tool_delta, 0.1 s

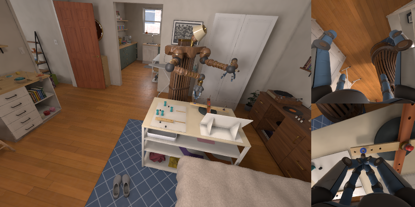R 586 810 1501, 0 100 0, 31 0 -95, 2, tips 0 -10 178, 11 0 179, 0 12 179, -10 0 179. L 1245 711 2050, 0 100 0, 6 0 -100, 195, tips 0 110 179, 110 0 179, 0 -110 179, -110 0 179. Base. Camera 1790, 3 53 85, 100 -6 0

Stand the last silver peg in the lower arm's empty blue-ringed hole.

R500500500500500500498t500510494i481502489m500480488r518501488 L500500500 B500500500
